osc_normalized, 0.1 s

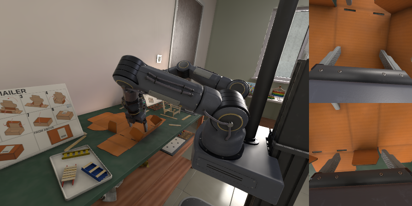R 633 -70 43, 0 0 -100, 100 6 0, 109. L 532 40 25, 2 -39 -92, -100 -7 0, 102. Base. Camera 31 728 461, 48 -82 -30, -85 -53 9

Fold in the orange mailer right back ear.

[0.000, 0.000, 0.000, 0.000, 0.000, 0.000, -0.97, 0.000, -0.012, -0.024, 0.000, 0.000, 0.000, -0.85, 0.000, 0.000, 0.000]
